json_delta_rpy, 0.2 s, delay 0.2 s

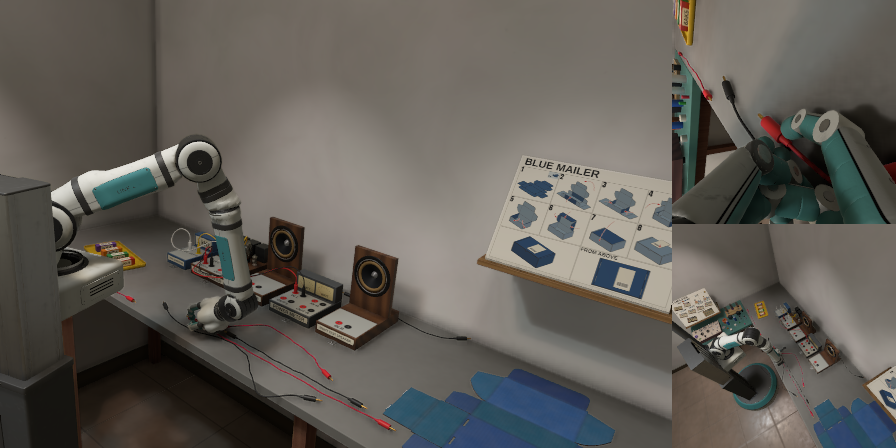R 411 -156 12, 34 75 -56, -72 -18 -67, 26, tips 0 24 109, 12 -7 146, -16 -18 81, -11 10 146, -16 -5 147. Base. Camera -770 -934 787, 91 29 -30, 33 -94 9

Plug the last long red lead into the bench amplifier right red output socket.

{"arm": {"index": {"index_x": -21.9, "index_y": 2.0, "index_z": -11.3}, "ring": {"ring_x": 7.5, "ring_y": -19.2, "ring_z": -9.5}}}
